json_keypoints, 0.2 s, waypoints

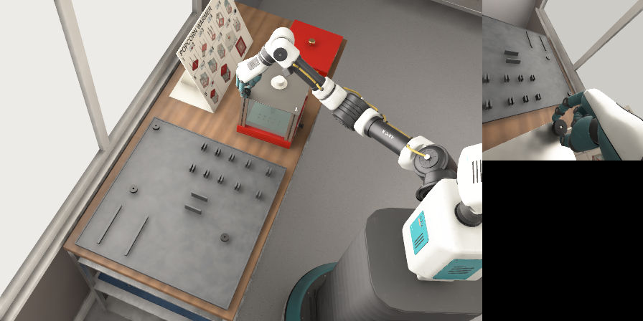R 528 -568 237, 1 0 -100, 93 37 1, 2, tips 1 35 124, 30 59 125, 6 45 69, -10 41 62, -22 41 56. Base. Camera 641 518 1583, -6 -51 -86, -100 -1 8
{"arm": {"points": [526.7, -567.9, 356.8, 517.9, -572.2, 236.7, 537.9, -564.3, 236.9], "thumb": [0.7, 35.3, 124.0], "index": [29.5, 58.9, 124.6], "middle": [6.5, 44.7, 69.2], "ring": [-10.1, 41.1, 62.3], "little": [-21.7, 41.2, 56.0]}, "base": [0.0, 0.0, 0.000]}

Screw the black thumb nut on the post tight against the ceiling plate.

{"arm": {"points": [527.6, -567.8, 356.9, 518.7, -571.8, 236.9, 537.3, -564.4, 236.9], "thumb": [9.4, 41.0, 123.0], "index": [26.2, 52.6, 122.7], "middle": [6.5, 44.6, 68.4], "ring": [-10.1, 41.1, 62.5], "little": [-21.4, 41.2, 56.0]}, "base": [0.0, 0.1, 0.001]}
